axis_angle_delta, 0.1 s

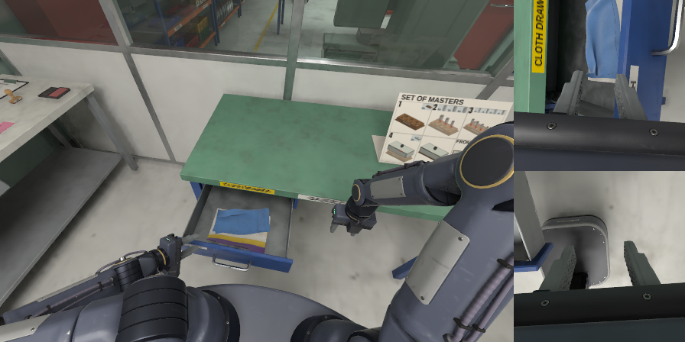R 396 -212 918, 1 0 -100, 0 -100 0, 54. L 294 277 852, 70 -44 -57, -62 2 -78, 36. Base. Head 10 50. Camera 47 15 1586, 63 11 -77, 17 -98 0

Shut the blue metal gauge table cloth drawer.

right position: 0.0 0.0 0.0
left position: -1.8 -1.8 -1.9; rotation: -0.34 -0.81 -0.47 5.3
base: 0.0 0.0 0.0
